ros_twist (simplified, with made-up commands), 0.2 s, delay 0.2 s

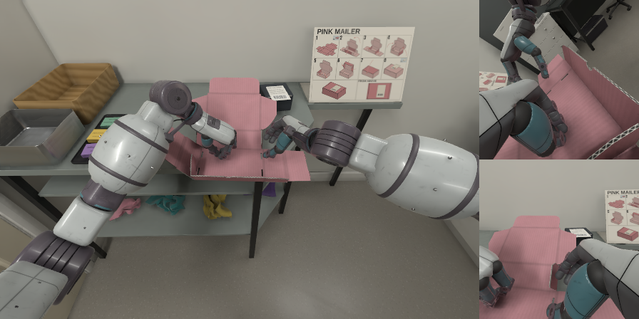R 747 -95 61, 23 53 -82, 97 -18 16, 48, tips 22 24 153, 30 93 155, 6 93 154. L 748 63 24, 24 3 -97, 2 100 4, 0, tips 20 -47 152, 30 -61 153, 6 -63 154. Base. Head 0 46. Camera 228 -1 527, 70 0 -72, 0 -100 0

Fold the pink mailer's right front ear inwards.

right_twist: {linear: {x: -0.172, y: -0.146, z: -0.032}, angular: {x: -0.31, y: -0.37, z: -0.21}}
right_gripper: {position: 0.048}
right_thumb: {thumb_x: 0.000, thumb_y: 0.000, thumb_z: 0.000}
right_index: {index_x: 0.000, index_y: 0.000, index_z: 0.000}
right_middle: {middle_x: 0.000, middle_y: 0.000, middle_z: 0.000}
left_twist: {linear: {x: 0.000, y: 0.000, z: 0.000}, angular: {x: 0.00, y: 0.00, z: 0.00}}
left_gripper: {position: 0.000}
left_thumb: {thumb_x: 0.000, thumb_y: 0.000, thumb_z: 0.000}
left_index: {index_x: 0.000, index_y: 0.000, index_z: 0.000}
left_middle: {middle_x: 0.000, middle_y: 0.000, middle_z: 0.000}
cmd_vel: {linear: {x: 0.000, y: 0.000}, angular: {z: 0.00}}
head: {pan: 0.00, tilt: 0.00}
